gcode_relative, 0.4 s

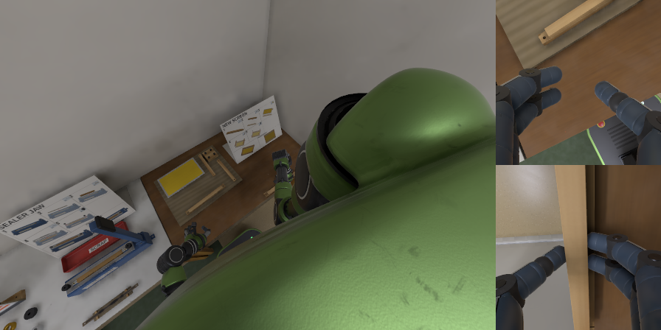R 267 -457 833, 0 0 -100, 100 3 0, 16, tips 0 -18 145, 12 15 146, -12 14 146. L 313 85 954, 55 -15 -82, -52 -83 -20, 31, tips 0 24 146, 12 -24 147, -12 -24 147. Base. Head -37 62. Camera 83 -55 1813, 38 -27 -89, -60 -80 -1

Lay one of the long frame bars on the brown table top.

T1 G91 G1 X-0.7 Y1.0 Z-11.8 A0.4 B0.5 C0.0 S0.7
T2 G91 G1 X0.0 Y0.0 Z0.0 A0.0 B0.0 C0.0 S30.8
